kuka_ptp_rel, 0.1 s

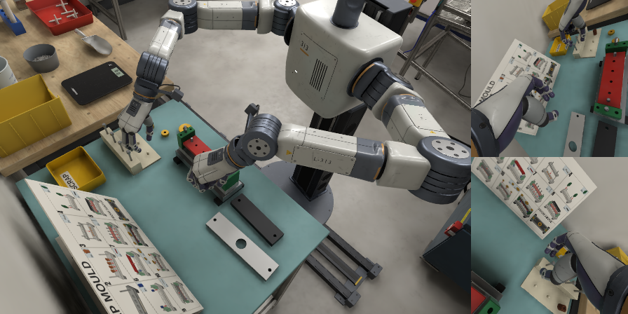R joints 90 33 -86 85 70 -62 35, 667 -98 991, -1 1 -100, 93 37 0, 33, tips 15 23 124, 24 71 125, 6 71 125, -10 40 66, -21 39 59. L joints 117 49 -110 102 96 -52 19, 585 167 1062, 0 0 -100, -82 57 0, 28, tips 15 -25 124, 23 -69 126, 6 -68 126, -10 -40 66, -22 -39 60. Torso joints 663. Base. Camera 784 535 1709, -36 -49 -79, -84 54 5

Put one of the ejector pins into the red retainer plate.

R: PTP_REL {A1 0.04, A2 -0.50, A3 -0.31, A4 -3.17, A5 1.97, A6 1.10, A7 -3.72}
R: GRIP(34.4)
L: PTP_REL {A1 0.11, A2 0.00, A3 0.08, A4 -0.04, A5 0.14, A6 -0.15, A7 -0.06}
L: GRIP(28.3)
SET_torso({t1 -1.3})
